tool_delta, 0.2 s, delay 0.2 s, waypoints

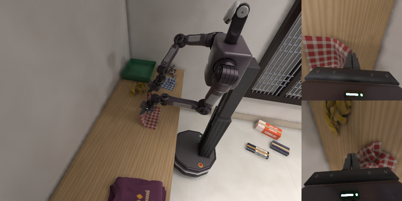R 3 994 1115, -49 87 10, 85 50 -18, 3. L -54 994 852, -49 87 10, -85 -50 18, 2. Base. Camera 1145, 2 70 71, 100 -2 0

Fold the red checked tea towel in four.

R500476529500500500497 L501523529500500500498 B500500500
